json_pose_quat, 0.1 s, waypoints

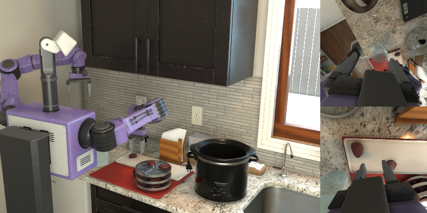R 564 -102 990, -1 -1 -100, 10 -99 1, 48. L 481 202 1276, 0 0 -100, 77 -64 0, 94. Base. Camera -1099 -1089 1780, 86 44 -27, 46 -89 1
{"right": {"position": [0.564, -0.102, 0.990], "rotation": [0.003, 0.999, 0.051, -0.003], "gripper": 0.048}, "left": {"position": [0.481, 0.202, 1.276], "rotation": [0.002, -0.906, -0.423, 0.000], "gripper": 0.094}, "base": [0.000, 0.000, 0.000]}

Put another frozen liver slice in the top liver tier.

{"right": {"position": [0.600, -0.059, 0.973], "rotation": [0.002, 1.000, -0.023, 0.001]}, "left": {"position": [0.481, 0.203, 1.277], "rotation": [0.001, -0.906, -0.423, 0.000]}}
